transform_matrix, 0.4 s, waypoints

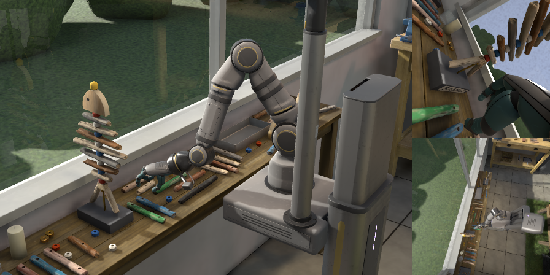R 423 236 89, 47 -1 -88, 73 57 38, 24, tips 13 14 104, 13 65 105, 6 37 62. Base. Camera -628 1338 957, 54 -73 -42, -80 -60 0
matrix: -0.496 0.728 0.473 0.423 0.824 0.567 -0.009 0.236 -0.275 0.385 -0.881 0.089; gripper: 0.024; thumb: 0.013 0.014 0.104; index: 0.013 0.065 0.105; middle: 0.006 0.037 0.062
base: 0.000 0.000 0.000

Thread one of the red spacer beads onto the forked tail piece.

matrix: -0.496 0.728 0.473 0.423 0.824 0.567 -0.009 0.236 -0.274 0.385 -0.881 0.089
base: 0.004 0.020 0.000
